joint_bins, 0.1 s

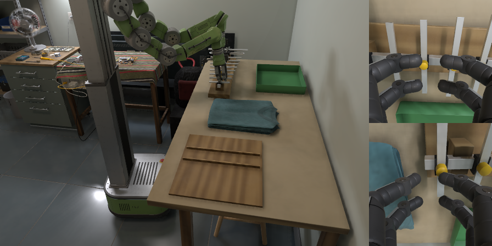R joints -33 27 12 66 133 118 91, 562 74 131, 19 -3 -98, 15 99 0, 22, tips 18 -19 146, 18 18 145, -18 19 147, -18 -19 146. L joints 11 16 26 70 119 148 11, 552 287 162, -2 0 -100, 14 99 0, 20, tips 18 18 130, 18 -18 130, -18 -18 130, -18 18 130. Torso joints 811. Base. Camera 453 -1478 827, -7 84 -54, 100 5 -4

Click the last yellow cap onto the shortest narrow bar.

128 128 128 128 129 127 128 48 128 128 128 128 128 128 128 128 128 128 128 128 128 128 128 128 128 128 128 40 128 128 128 128 128 128 128 128 128 128 128 128 128 128 128 128
